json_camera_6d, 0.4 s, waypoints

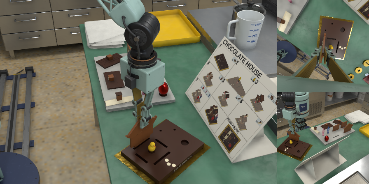R 12 97 1148, 0 80 60, 70 43 -57, 7. Camera 909, 0 -80 -61
{"arm": {"position": [0.012, 0.097, 1.148], "rotation": [0.715, -0.421, 0.559, 0.700, 0.428, -0.572], "gripper": 0.007}}

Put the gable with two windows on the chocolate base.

{"arm": {"position": [0.012, 0.104, 1.153], "rotation": [0.716, -0.420, 0.558, 0.698, 0.425, -0.576], "gripper": 0.005}}
